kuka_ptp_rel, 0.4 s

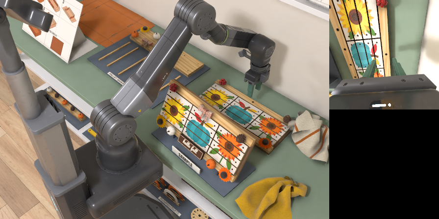R joints 1 57 63 -1 60 82, 680 -77 102, 0 -2 -100, 99 14 -1, 46. Torso joints 494. Base. Camera -300 -776 1229, 40 55 -73, 79 -61 -2

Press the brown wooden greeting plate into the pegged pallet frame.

PTP_REL {A1 -9.00, A2 -2.11, A3 4.69, A4 -0.08, A5 -2.47, A6 9.34}
